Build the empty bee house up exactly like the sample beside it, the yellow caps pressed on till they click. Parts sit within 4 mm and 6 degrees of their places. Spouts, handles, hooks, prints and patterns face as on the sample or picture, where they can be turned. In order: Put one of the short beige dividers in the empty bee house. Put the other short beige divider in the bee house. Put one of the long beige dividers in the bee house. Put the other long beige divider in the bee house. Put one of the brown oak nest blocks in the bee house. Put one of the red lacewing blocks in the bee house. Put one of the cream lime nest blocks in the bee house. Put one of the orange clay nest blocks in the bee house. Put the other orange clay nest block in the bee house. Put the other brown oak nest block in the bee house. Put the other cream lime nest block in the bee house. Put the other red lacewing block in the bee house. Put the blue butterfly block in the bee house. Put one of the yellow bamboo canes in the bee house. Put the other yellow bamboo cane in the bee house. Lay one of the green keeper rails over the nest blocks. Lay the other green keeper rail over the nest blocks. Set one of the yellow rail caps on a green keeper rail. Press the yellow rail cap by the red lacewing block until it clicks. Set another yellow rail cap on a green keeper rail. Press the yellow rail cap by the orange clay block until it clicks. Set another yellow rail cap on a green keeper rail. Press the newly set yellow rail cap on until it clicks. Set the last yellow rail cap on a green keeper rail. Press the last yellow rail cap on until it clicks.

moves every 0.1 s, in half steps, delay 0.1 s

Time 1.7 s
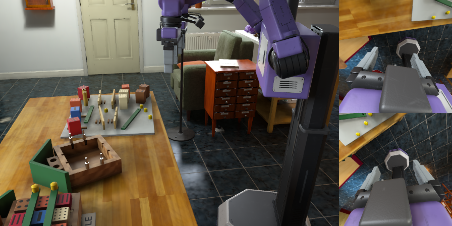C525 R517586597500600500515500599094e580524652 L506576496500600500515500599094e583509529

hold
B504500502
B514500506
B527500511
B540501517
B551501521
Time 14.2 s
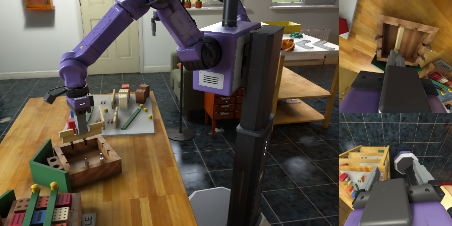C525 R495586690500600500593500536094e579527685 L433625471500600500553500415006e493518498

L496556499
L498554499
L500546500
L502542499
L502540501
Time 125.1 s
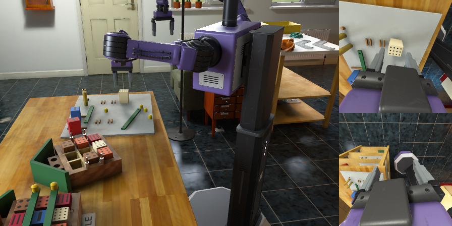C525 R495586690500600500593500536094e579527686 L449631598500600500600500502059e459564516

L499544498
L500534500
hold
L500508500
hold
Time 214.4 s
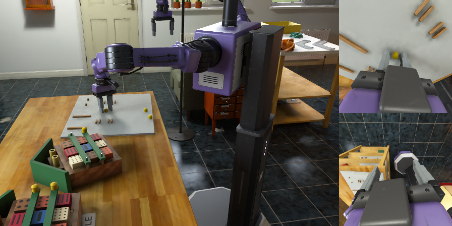C525 R495586690500600500593500536094e579527686 L432649569500600500581500559029e464568496

hold
hold
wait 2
L502490499
L502478499
L499454498
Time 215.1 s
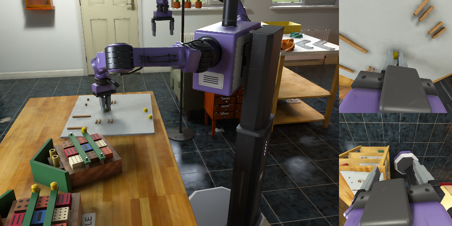C525 R495586690500600500593500536094e579527686 L432648569500600500581500559015e465568496

L500430492
L495408476
L493398454500502500500
L490404428e537492440
L488418406e544510429
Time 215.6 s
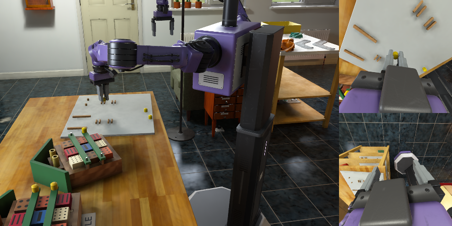C525 R495586690500600500593500536094e579527686 L431630563499600500581500558015e469563488

L484440388498504499500
L483460376
L481476370498504499500
L483488368
L483496368498504501500
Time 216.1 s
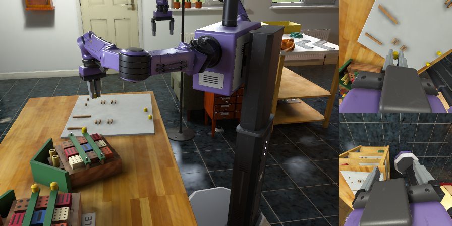C525 R495586690500600500593500536094e579527686 L428621538500600500582500557015e481569473

L480500366498504501500
L480500366
L480500366499504498500
L482502366
L483502368
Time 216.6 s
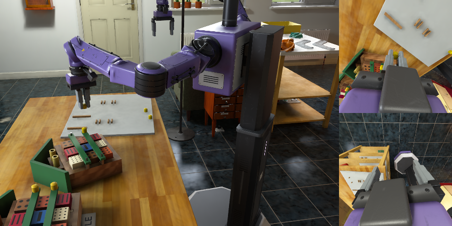C525 R495586690500600500593500536094e579527686 L424621510500600501584499554015e493577464

L482504372498502501500
L485506382
L486512400498502501500
L489514420
L493518446
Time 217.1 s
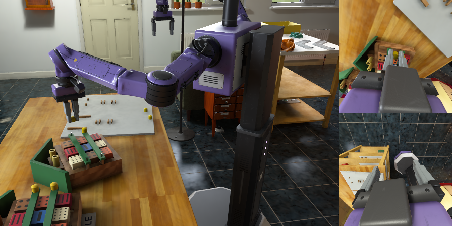C525 R495586690500600500593500536094e579527686 L421622486500600500585499553015e499582461

L495516468
L498512486
hold
hold
hold
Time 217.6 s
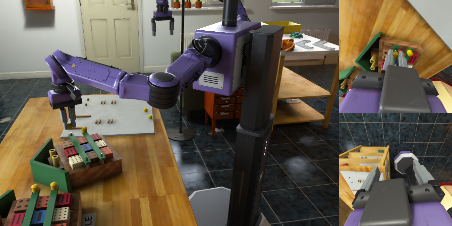C525 R495586690500600500593500536094e579527686 L420625482500600500585500553015e500582461

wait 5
L502508499
L502516501
L502522499
L502524499
L500522500
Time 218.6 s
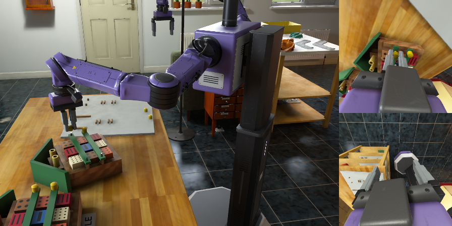C525 R495586690500600500593500536094e579527686 L420628482500600500585500553015e501583460

L500520500
L500516500
L500516500
hold
L500506500
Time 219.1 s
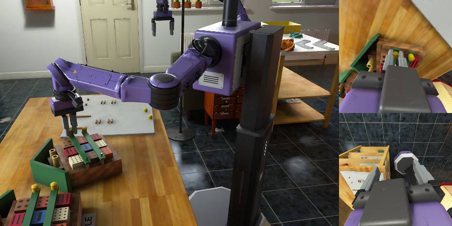C525 R495586690500600500593500536094e579527686 L420631482500600500585500553015e501583460

hold
hold
hold
L500502500500500500510
L500502500500500500508
L500500500
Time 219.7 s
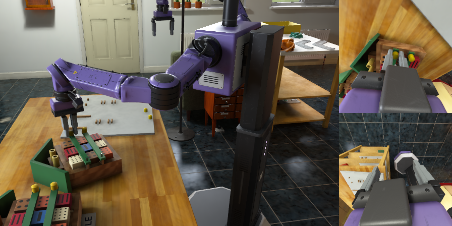C525 R495586690500600500593500536094e579527686 L420632482500600500585500553024e501583460

hold
L500492500
L502484499
L502476499
L502474499
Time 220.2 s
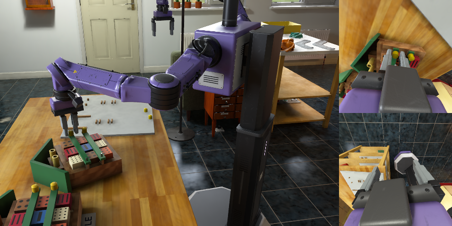C525 R495586690500600500593500536094e579527686 L421630482500600500585500553023e501583460

L500478500
hold
hold
hold
L500500500500500500477
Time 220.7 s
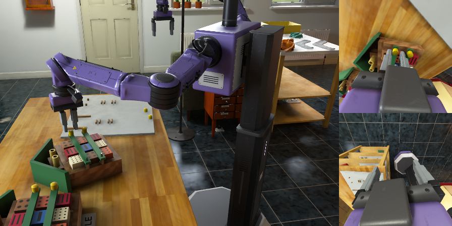C525 R495586690500600500593500536094e579527686 L421627482500600500585500553023e501583460

hold
hold
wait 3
L502504499
L502510499
L500520500
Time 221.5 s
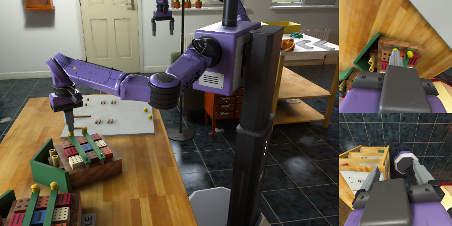C525 R495586690500600500593500536094e579527686 L421628482500600500585500553000e501583460

L500526500
L500532500
L499538498
L499540498
L499542498
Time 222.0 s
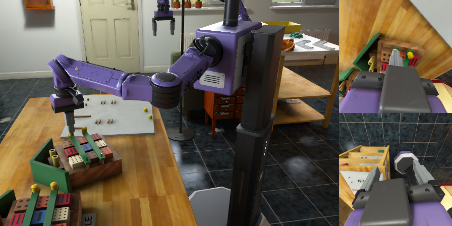C525 R496586691499600500593501536094e579527686 L421628482498600499585502553000e501583460

L499544498501500496500
hold
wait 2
L499532498
L502518499503500495532
L507494510
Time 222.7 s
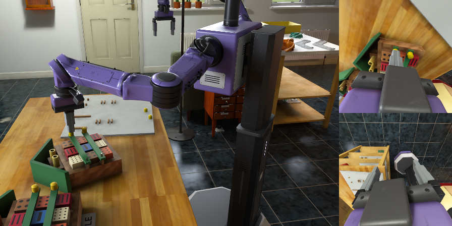C525 R496586691500600500593501536094e579527686 L421628482498600499585502553010e501583460

L518474526
L540460559
L561462589500498500500
L575478610
L577490617499496498500
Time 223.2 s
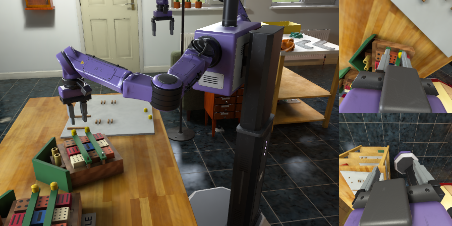C525 R495586690500600500593500536094e579527685 L429623495499600499585501553032e503583459

L578498619
L578500619
L580500620502498499500
L580498620502496499500
L580500620
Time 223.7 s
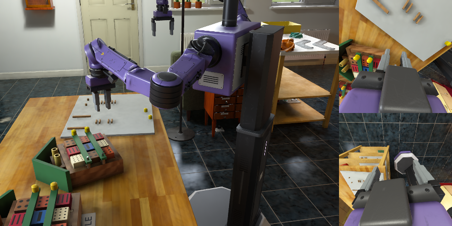C525 R495586690500600500593500536094e579527686 L445622520499600499584501555032e502581460

L578502621502496499500
L578502619501496498500
L580502619
L580500619502496499500
L580502620
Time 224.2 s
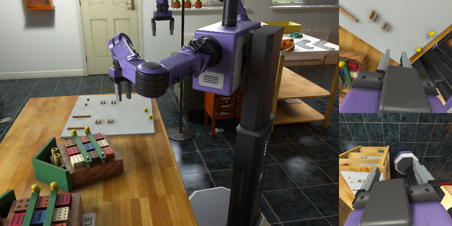C525 R495586690500600500593500536094e579527686 L462623545500600499582501557032e489574467

L577506615
L573510608501498498500
L560520593
L548528574502498499500
L530530547
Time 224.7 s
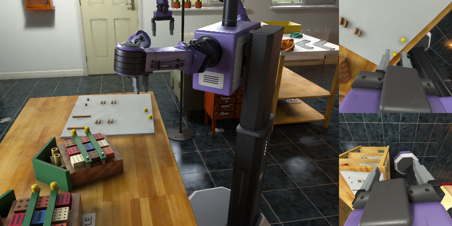C525 R495586690500600500593500536094e579527686 L476625567500600499581501559032e472564484

L517526524
L507516510
L503508503
hold
hold
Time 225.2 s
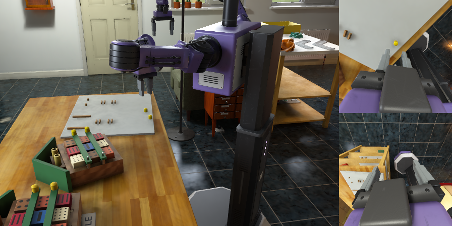C525 R495586690500600500593500536094e579527686 L478629570500600500581500559032e470563487

hold
L498508501
L498520501
L499540502
L499558502
L499570502e490528509
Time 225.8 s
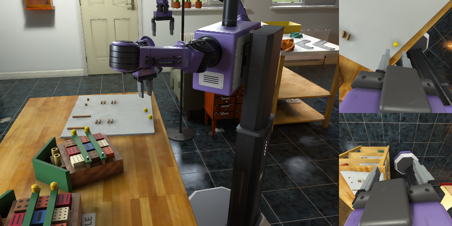C525 R495586690500600500593500536094e579527686 L478633570500600500581500559032e469565488

L500574500
L501566498
L501552498
L500536500
L500526500500500500500
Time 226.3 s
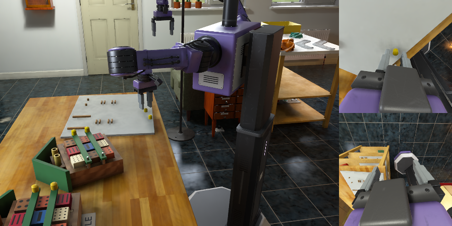C525 R495586690500600500593500536094e579527686 L478647570500600500581500559032e467570490

hold
hold
L500502500
L500500500500500500468
hold
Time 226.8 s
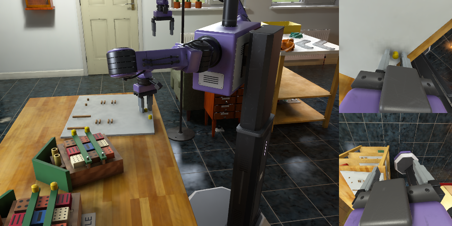C525 R495586690500600500593500536094e579527686 L478650570500600500581500559029e467570491

hold
hold
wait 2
L500488500
L500474500
L499446496
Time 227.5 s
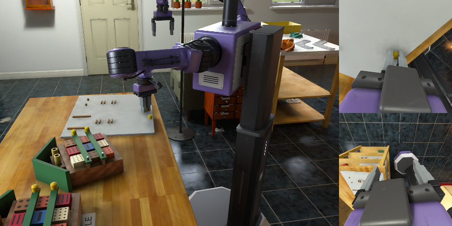C525 R495586690500600500593500536094e579527686 L477648570500600500581500559015e467570490

L497422488
L489400470e534482451
L482394445
L472404417500502500500
L465424393
